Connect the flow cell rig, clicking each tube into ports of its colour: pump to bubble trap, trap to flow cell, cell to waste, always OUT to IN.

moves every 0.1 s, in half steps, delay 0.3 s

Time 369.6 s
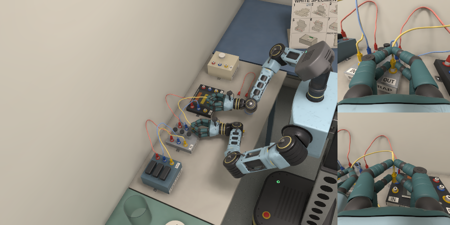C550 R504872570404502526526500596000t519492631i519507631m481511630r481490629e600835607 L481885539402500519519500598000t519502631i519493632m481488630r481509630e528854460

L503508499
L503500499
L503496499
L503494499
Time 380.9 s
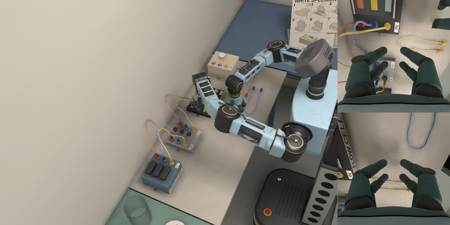C550 R539887566502600505592500461026t519479631i519521631m481521631r481479631e598831612 L498869559502600505593500462026t519521631i519479631m481479631r481521631e523801487

B499448500
B499454500
B499462500
B499473500
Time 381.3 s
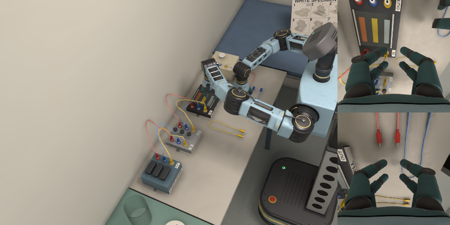C550 R550888588502600504592500461026t519479631i519521631m481521631r481479631e609831633 L510869581502600504592500462026t519521631i519479631m481479631r481521631e534801507

B500486500
hold
hold
hold
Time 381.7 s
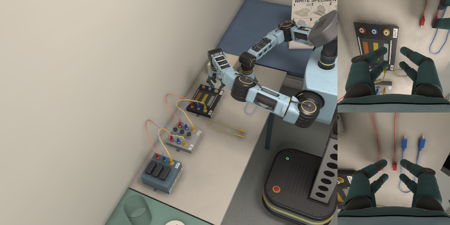C550 R559888604502600504592500461026t519479631i519521631m481521631r481479631e617831648 L518869597502600504592500462026t519521631i519479631m481479631r481521631e542801522

hold
hold
hold
hold
